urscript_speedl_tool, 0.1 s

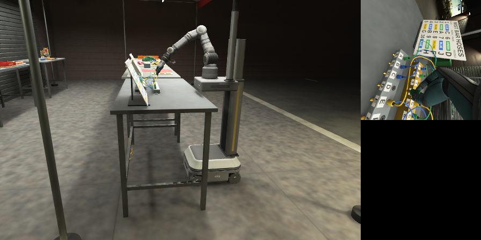R -193 233 2034, -39 88 28, -45 8 -89, 2, tips 14 29 104, 13 49 106, 5 37 53. Base. Camera 1203, 1 31 95, 100 -2 0

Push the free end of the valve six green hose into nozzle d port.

speedl(in_tool([0.078, 0.028, 0.133, -0.03, -0.37, 0.22]), a=5)
rq_move(255)
set_thumb([0.000, 0.000, 0.000])
set_index([0.000, 0.000, 0.000])
set_middle([0.000, 0.000, 0.000])
set_base([0.000, 0.000, 0.00])
